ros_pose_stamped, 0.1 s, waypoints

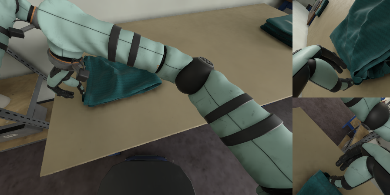R 429 236 82, 1 -3 -100, -28 96 -4, 22, tips 13 22 104, 18 57 105, 3 57 105. L 655 301 88, 7 -2 -100, -28 96 -4, 22, tips 13 -22 104, 17 -56 105, 4 -57 105. Base. Head 0 40. Camera 258 2 360, 49 0 -87, 0 -100 0
right_pose: {position: {x: 0.4289, y: 0.2359, z: 0.0819}, orientation: {x: -0.139, y: 0.990, z: -0.018, w: 0.002}}
right_gripper: {position: 0.0224}
right_thumb: {thumb_x: 0.0129, thumb_y: 0.0220, thumb_z: 0.1043}
right_index: {index_x: 0.0178, index_y: 0.0569, index_z: 0.1050}
right_middle: {middle_x: 0.0035, middle_y: 0.0571, middle_z: 0.1052}
left_pose: {position: {x: 0.6555, y: 0.3014, z: 0.0875}, orientation: {x: -0.140, y: 0.989, z: -0.014, w: 0.035}}
left_gripper: {position: 0.0221}
left_thumb: {thumb_x: 0.0130, thumb_y: -0.0218, thumb_z: 0.1044}
left_index: {index_x: 0.0175, index_y: -0.0565, index_z: 0.1053}
left_middle: {middle_x: 0.0036, middle_y: -0.0566, middle_z: 0.1054}
base: {forward: 0.0000, left: 0.0000, turn_left: 0.000}
head: {pan: 0.000, tilt: 0.698}

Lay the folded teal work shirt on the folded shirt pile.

right_pose: {position: {x: 0.4287, y: 0.2358, z: 0.0813}, orientation: {x: -0.139, y: 0.990, z: -0.018, w: 0.002}}
right_gripper: {position: 0.0242}
right_thumb: {thumb_x: 0.0129, thumb_y: 0.0191, thumb_z: 0.1043}
right_index: {index_x: 0.0178, index_y: 0.0598, index_z: 0.1050}
right_middle: {middle_x: 0.0035, middle_y: 0.0601, middle_z: 0.1052}
left_pose: {position: {x: 0.6556, y: 0.3012, z: 0.0873}, orientation: {x: -0.139, y: 0.990, z: -0.015, w: 0.036}}
left_gripper: {position: 0.0243}
left_thumb: {thumb_x: 0.0130, thumb_y: -0.0188, thumb_z: 0.1044}
left_index: {index_x: 0.0175, index_y: -0.0594, index_z: 0.1053}
left_middle: {middle_x: 0.0036, middle_y: -0.0596, middle_z: 0.1054}
base: {forward: -0.0002, left: 0.0006, turn_left: 0.000}
head: {pan: -0.010, tilt: 0.697}
